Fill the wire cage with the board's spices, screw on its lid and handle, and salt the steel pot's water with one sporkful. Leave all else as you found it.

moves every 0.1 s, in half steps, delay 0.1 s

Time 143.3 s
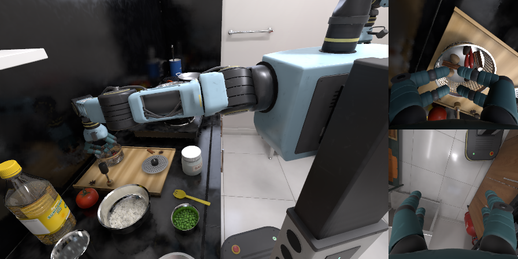C533 R660550449500600500402500478112t519434631i519566631m481566631r481434631e691501379 L393619400500600500593500537009t519513609i519487609m481487609r481513609e450547353

L490494393t500496498i500505497m500505497r500495497
L489506388502496499500t500498499i500502499m500502499r500498499
L490530403t500496498i500505497m500505497r500495497
L491550424t500500501i500499502m500499502r500501502
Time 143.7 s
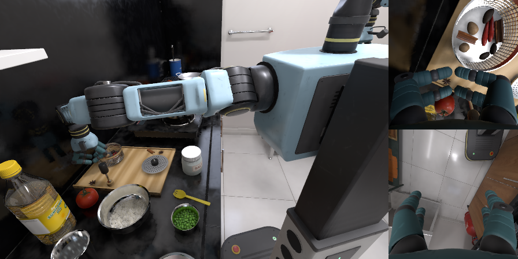C533 R660550449500600500402500478112t519434631i519566631m481566631r481434631e691501379 L391619382500600500592500539002t519509608i519491608m481491607r481509608e451540341

L495558454t500501501m500499502r500501502
L499550476i500498502r500502502
L501532492
hold
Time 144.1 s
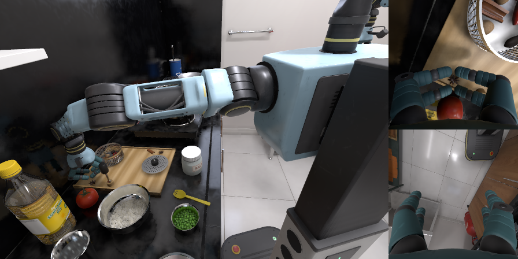C533 R660550449500600500402500478112t519434631i519566631m481566631r481434631e691501379 L390629374500600500592500540003t519510609i519490609m481490609r481510609e451541339

hold
hold
L502508496
L501518494
L501516494
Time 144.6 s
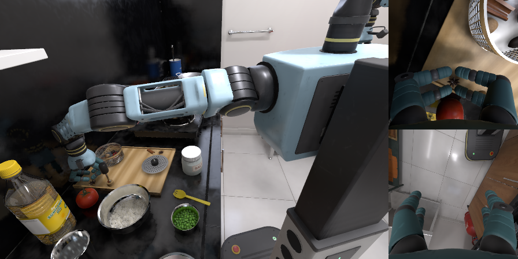C533 R660550449500600500402500478112t519434631i519566631m481566631r481434631e691501379 L390630374500600500592500540003t519510609i519490609m481490609r481510609e451542340

L502508496498498501500
hold
hold
hold
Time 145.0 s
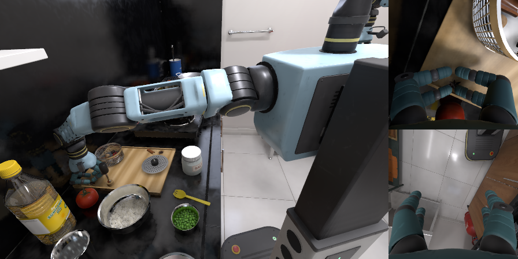C533 R660550449500600500402500478112t519434631i519566631m481566631r481434631e691501379 L390632373500600500592500540003t519510609i519490609m481490609r481510609e451543341

hold
L502502499
L503504500502502499500
L503506500
L502498499500500500500
